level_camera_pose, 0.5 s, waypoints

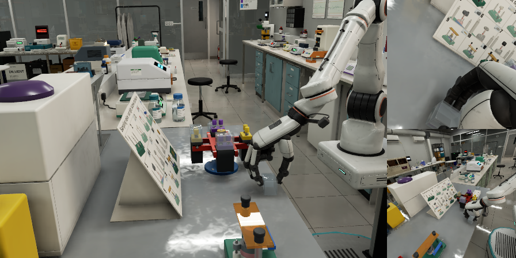R 218 480 963, 0 100 0, -100 0 4, 35, tips 21 37 176, 34 93 178, 9 94 178, -14 57 91, -30 56 82. Base. Camera 1374, -1 31 95, 100 2 0
R554620491500600500400500504035t500500500i500500500m500500500r500500500l500500500 B500500500

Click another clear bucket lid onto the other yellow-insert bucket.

R554615491500600500400500504020t504540486i497479493m499480492r500501494l501501495
